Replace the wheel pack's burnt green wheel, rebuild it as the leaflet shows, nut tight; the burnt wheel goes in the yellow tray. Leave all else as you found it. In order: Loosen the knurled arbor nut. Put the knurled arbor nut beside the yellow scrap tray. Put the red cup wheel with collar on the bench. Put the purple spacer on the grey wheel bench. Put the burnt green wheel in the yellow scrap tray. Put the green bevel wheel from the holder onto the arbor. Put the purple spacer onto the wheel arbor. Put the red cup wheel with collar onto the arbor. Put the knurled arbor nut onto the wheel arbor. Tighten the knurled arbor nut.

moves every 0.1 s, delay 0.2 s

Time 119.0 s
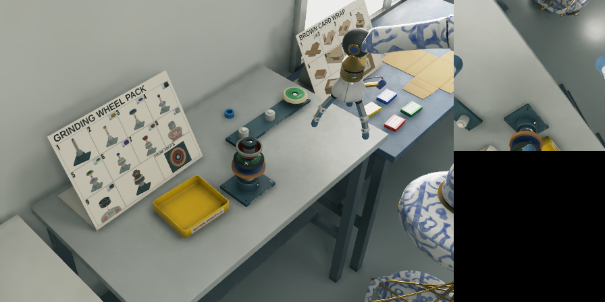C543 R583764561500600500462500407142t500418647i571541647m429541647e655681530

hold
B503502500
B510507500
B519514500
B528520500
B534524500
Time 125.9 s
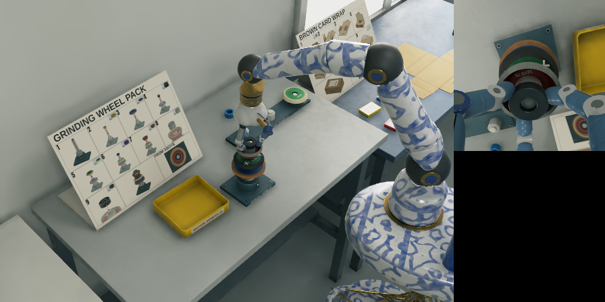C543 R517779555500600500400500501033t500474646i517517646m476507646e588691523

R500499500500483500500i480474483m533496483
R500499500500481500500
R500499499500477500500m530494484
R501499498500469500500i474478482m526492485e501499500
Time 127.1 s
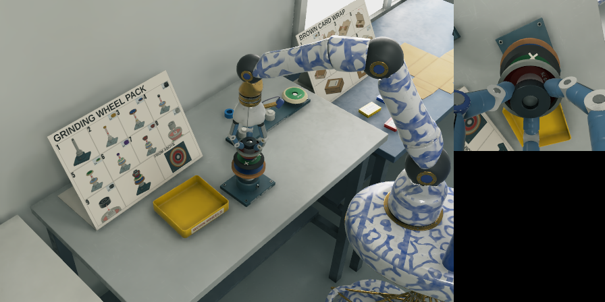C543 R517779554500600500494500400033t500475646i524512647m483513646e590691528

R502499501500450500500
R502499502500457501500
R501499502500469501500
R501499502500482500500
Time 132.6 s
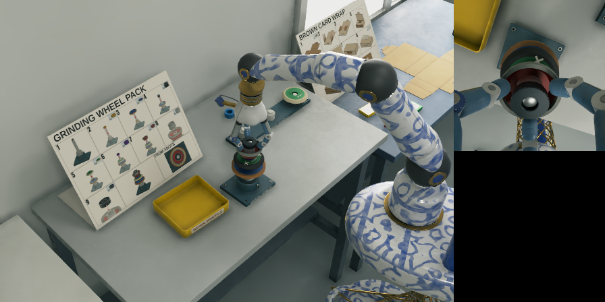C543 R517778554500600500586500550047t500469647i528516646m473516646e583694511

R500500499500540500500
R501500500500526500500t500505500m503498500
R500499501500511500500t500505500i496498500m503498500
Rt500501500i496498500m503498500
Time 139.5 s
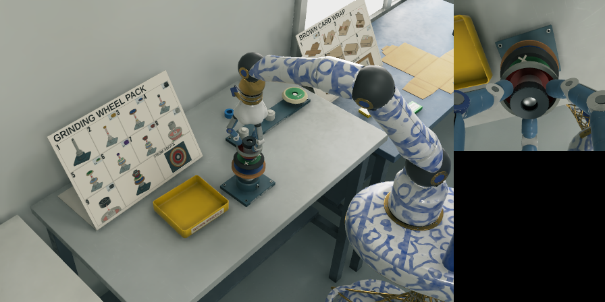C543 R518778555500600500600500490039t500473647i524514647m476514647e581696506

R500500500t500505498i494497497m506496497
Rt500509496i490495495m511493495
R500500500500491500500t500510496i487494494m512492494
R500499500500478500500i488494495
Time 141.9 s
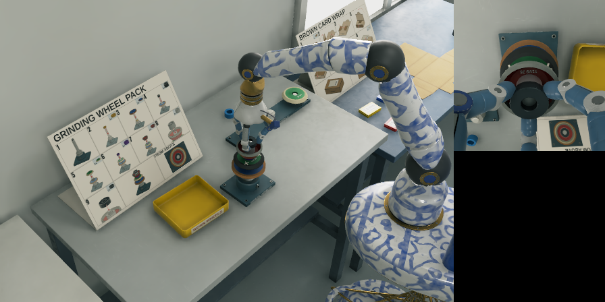C543 R518778555500600500405500469035t500475647i522512647m478512647e589690525

R499499499500444500500
R500499499500444500500
R500499499500444500500
R500499499500444500500e502500504
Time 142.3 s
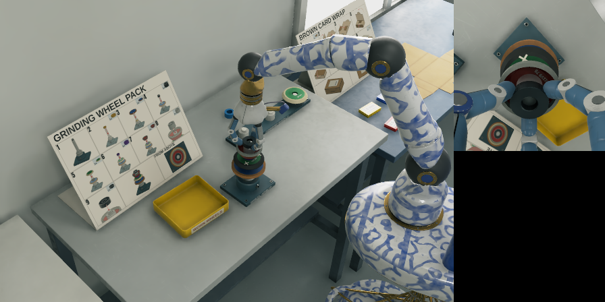C543 R518778555500600500460500408035t500475647i522512647m478512647e591690528

R500499500500444500500
R500499499500444500500i490494495m512495495
R500499499500455500500t500505498i495497498m506498498
R500499500500472500500t500499500i499500500m499500500
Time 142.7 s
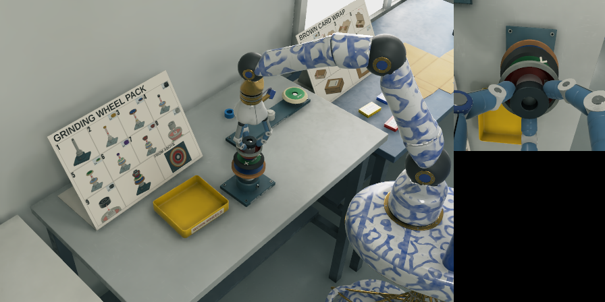C543 R518777555500600500542500409035t500475647i522512647m478512647e591690531

R500499500500491500500i500501500
R500499500500506500500t500498500i501501500m498500500
R500499500500525500500t500498500i501501500m498501500
R500500500500543500500t500497500i502501500m497502500
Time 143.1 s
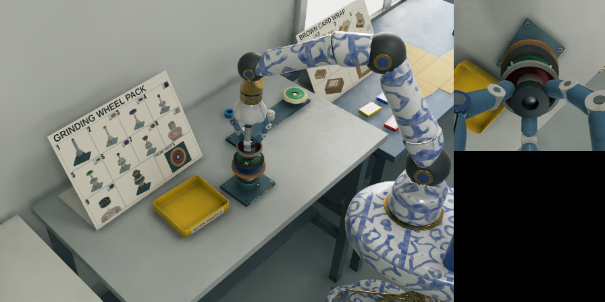C543 R518777555500600500577500436038t500473647i524513647m477513647e592690533

R500500500500553500500t500496500i503502500m497502500
R500500500500556500500i502501500
R500500500500555500500t500499500
R501500500500555500500
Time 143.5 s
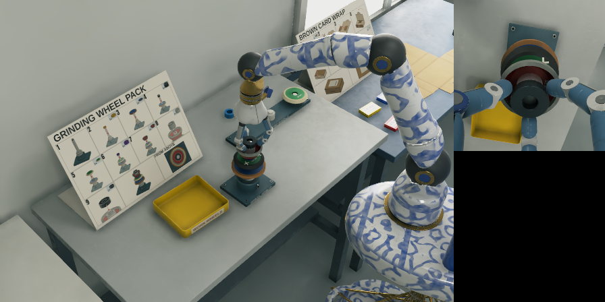C543 R517777554500600500531500405044t500470647i526515647m474515647e591690531

R501500500500556500500
R500499500500556500500
R499500500500556500500
R500500500500556500500e496501490
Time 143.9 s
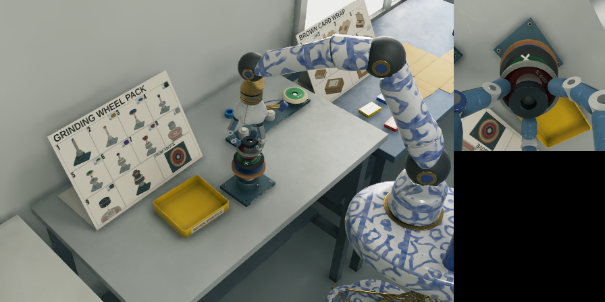C543 R518777554500600500451500413046t500469647i527515647m473515647e591690528

R501500500500555500500
R500500500500555500500
R500500501500556500500
R500500500500556500500
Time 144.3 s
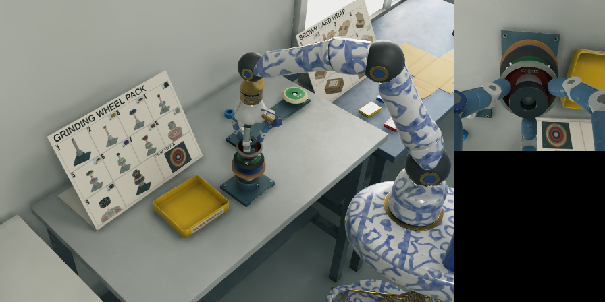C543 R518777554500600500402500478046t500469647i527515647m473515647e589691524

R500500499500555501500
R500500500500555501500
R500500501500556500500
R500500501500556500500
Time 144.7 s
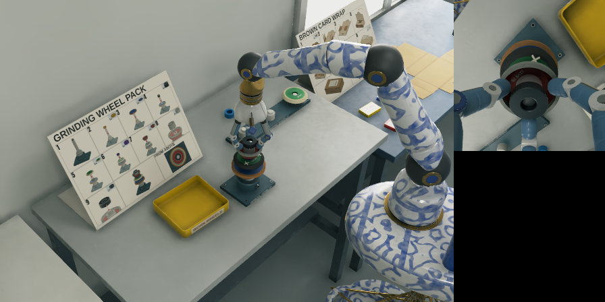C543 R517777554500600500419500558046t500469647i527515647m473515647e588691521

R500499500500556500500e495502488
R501499500500555500500
R500500500500555500500
R500501500500556500500
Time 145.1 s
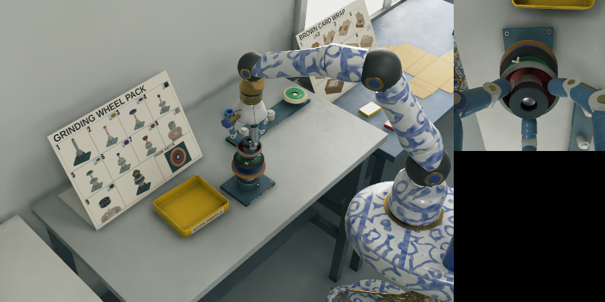C543 R518777555500600500489500599046t500469647i527515647m473515647e586692517

R500500500500556500500
R500500500500555500500
R500500500500555500500
R501500500500556500500t500502500i498499500m502499500
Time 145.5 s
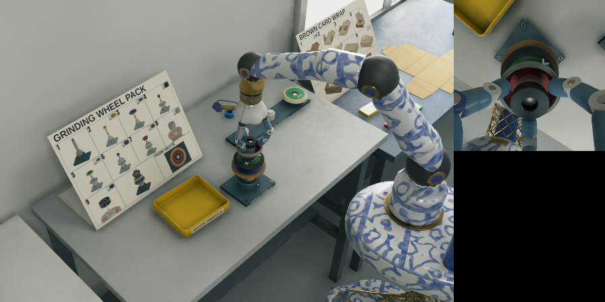C543 R518777554500600500567500575046t500469647i527515647m473515647e584693513

R501500500501550500500t500506500i494497500m505497500
R500499500501540500500e494506488
R500500500500526500500t500506500i494497500m505497500
R500500500500511500500t500502499i498499499m502499499
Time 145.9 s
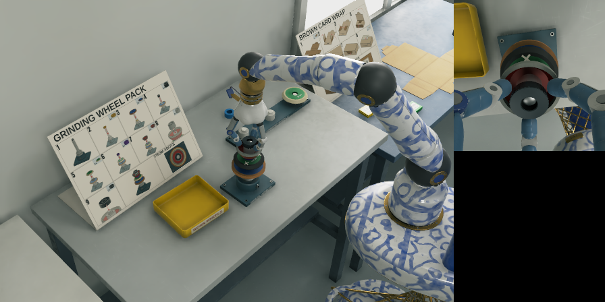C543 R518777554500600500600500504042t500471647i525514647m475514647e582695508

Rt500505498i493497497m506497497
Rt500508497i489495495m510494496
Rt500510496i486493494m512492495
R500499500500491500500t500514494i481490491m517489492
R500499500500478500500t500516493i479489490m519489490
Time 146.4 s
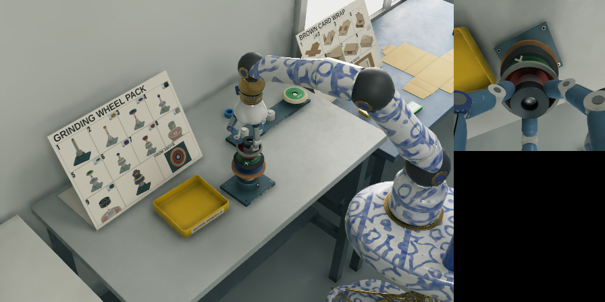C543 R518777554500600500598500481036t500474647i523512647m478513647e580696506

R500499500500464500500
R500499500500452500500m520489490
R500499500500446500500i481488490
R500499500500444500500
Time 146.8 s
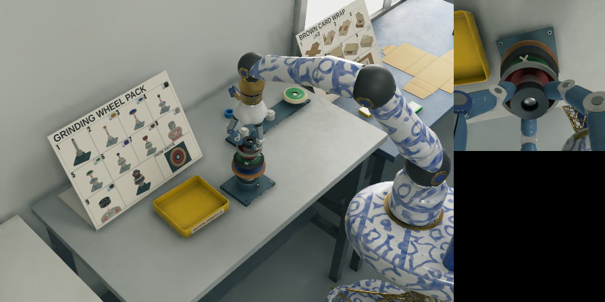C543 R518777555500600500599500511034t500475646i521513647m478512646e582695508

R500499500500444500500
R500499500500444500500
R500499500500444500500
R500499500499444500500
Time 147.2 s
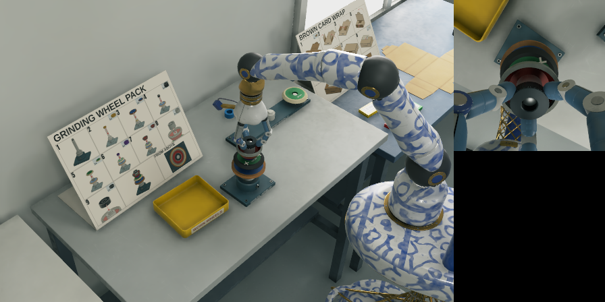C543 R517777555500600500559499581034t500475646i521513647m478512647e584693513

R500499500499444500500
R500499500500444500500m521490490
R500499500500444500500
R500499500500445500500
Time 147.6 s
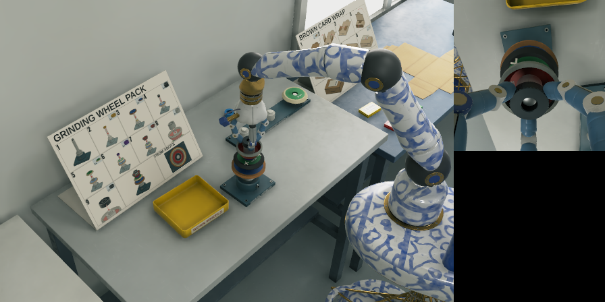C543 R518777554500600500479500598034t500475646i521513647m478512646e587692518

R500499500500445500500e503499505
R500499500500444500500
R500499500500444500500
R499498500500443500500
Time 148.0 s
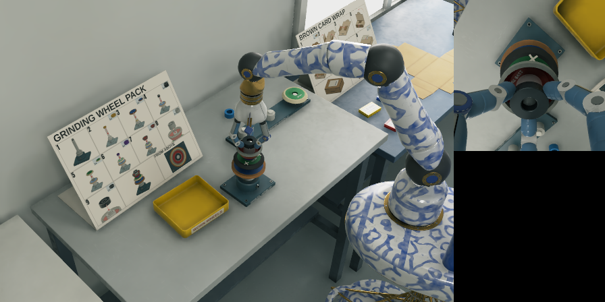C543 R518777554500600500414500550034t500475646i521513647m478512646e588691521

R499498500500444500500
R500499500500444500500
R500499499500444500500
R499498500500444500500
